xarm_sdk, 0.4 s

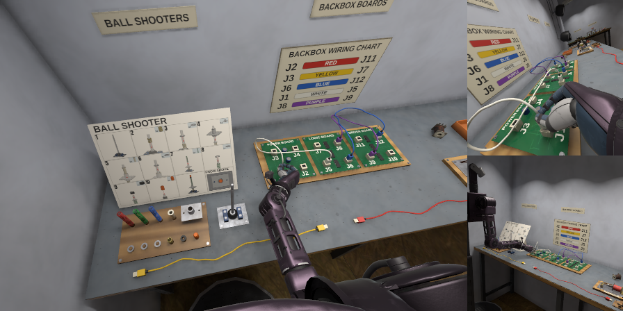R 497 -271 886, 89 -3 -45, -1 -100 4, 0, tips 16 33 103, 15 45 104, 6 37 59, -8 34 52, -18 33 48. Base. Camera 118 -15 1526, 58 -11 -81, -19 -98 0
arm.set_servo_cartesian([496.7, -271.4, 886.0, 175.1, -63.4, 3.6])
arm.set_gripper_position(0)
arm.move_thumb(15.9, 33.1, 103.5)
arm.move_index(14.9, 45.2, 104.1)
arm.move_middle(5.7, 36.6, 59.0)
arm.move_ring(-8.3, 34.3, 52.3)
arm.move_little(-18.2, 33.1, 47.5)
base.move(0.0, 0.0, 0.0)

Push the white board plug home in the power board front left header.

arm.set_servo_cartesian([497.0, -268.6, 873.8, 176.1, -62.3, 2.8])
arm.move_thumb(13.4, 37.8, 101.8)
arm.move_index(14.7, 41.0, 102.7)
arm.move_middle(5.7, 36.6, 58.8)
arm.move_ring(-8.4, 34.6, 52.7)
arm.move_little(-18.0, 33.1, 47.4)
